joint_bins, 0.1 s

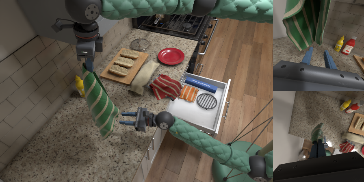R joints 100 3 -76 48 80 -98 37, 1019 89 973, 20 3 -98, 13 -99 0, 2. L joints 21 -1 -17 95 -19 -33 22, 962 63 602, 99 -9 -9, -9 -100 0, 37. Torso joints 866. Base. Camera 796 519 1366, 11 -64 -76, -99 -7 -8

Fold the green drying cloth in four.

128 128 128 128 128 128 128 0 131 127 129 123 128 130 128 87 128 128 128 128
